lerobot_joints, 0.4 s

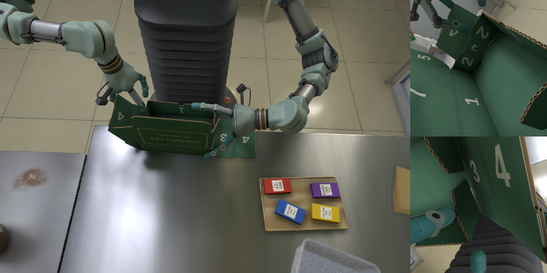R joints 86 47 -90 129 -124 87 19, 406 -130 80, 10 26 -96, -77 -59 -24, 58, tips 0 -36 147, 33 20 147, -31 18 146. L joints 36 39 -38 97 -85 76 152, 469 71 85, -4 -96 -28, -86 17 -47, 142, tips 0 94 140, 78 -44 142, -83 -49 138. Torso joints 360. Base. Camera 867 74 789, -45 0 -89, -4 100 2
{"right_j1.pos": 85.7, "right_j2.pos": 46.9, "right_j3.pos": -90.2, "right_j4.pos": 129.2, "right_j5.pos": -124.0, "right_j6.pos": 87.1, "right_j7.pos": 18.9, "right_grip.pos": 41, "right_thumb_x.pos": 0.0, "right_thumb_y.pos": -36.2, "right_thumb_z.pos": 146.6, "right_index_x.pos": 33.4, "right_index_y.pos": 20.2, "right_index_z.pos": 147.0, "right_middle_x.pos": -31.4, "right_middle_y.pos": 17.7, "right_middle_z.pos": 146.1, "left_j1.pos": 36.4, "left_j2.pos": 39.3, "left_j3.pos": -38.5, "left_j4.pos": 96.7, "left_j5.pos": -84.8, "left_j6.pos": 75.6, "left_j7.pos": 152.3, "left_grip.pos": 100, "left_thumb_x.pos": 0.0, "left_thumb_y.pos": 93.9, "left_thumb_z.pos": 139.7, "left_index_x.pos": 77.5, "left_index_y.pos": -44.3, "left_index_z.pos": 142.1, "left_middle_x.pos": -82.6, "left_middle_y.pos": -48.9, "left_middle_z.pos": 138.3, "t1.pos": 360.4, "forward.pos": 0.0, "left.pos": 0.0, "turn_left.pos": 0.0}

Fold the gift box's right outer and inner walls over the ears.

{"right_j1.pos": 93.0, "right_j2.pos": 32.5, "right_j3.pos": -95.0, "right_j4.pos": 125.6, "right_j5.pos": -126.9, "right_j6.pos": 100.1, "right_j7.pos": 23.9, "right_grip.pos": 39, "right_thumb_x.pos": 0.0, "right_thumb_y.pos": -36.6, "right_thumb_z.pos": 146.6, "right_index_x.pos": 28.9, "right_index_y.pos": 15.9, "right_index_z.pos": 146.1, "right_middle_x.pos": -31.7, "right_middle_y.pos": 17.8, "right_middle_z.pos": 146.1, "left_j1.pos": 36.3, "left_j2.pos": 39.2, "left_j3.pos": -38.5, "left_j4.pos": 96.8, "left_j5.pos": -84.8, "left_j6.pos": 75.5, "left_j7.pos": 152.3, "left_grip.pos": 100, "left_thumb_x.pos": 0.0, "left_thumb_y.pos": 89.9, "left_thumb_z.pos": 141.7, "left_index_x.pos": 77.6, "left_index_y.pos": -44.5, "left_index_z.pos": 142.0, "left_middle_x.pos": -77.1, "left_middle_y.pos": -43.7, "left_middle_z.pos": 142.7, "t1.pos": 360.4, "forward.pos": 0.0, "left.pos": 0.0, "turn_left.pos": 0.0}
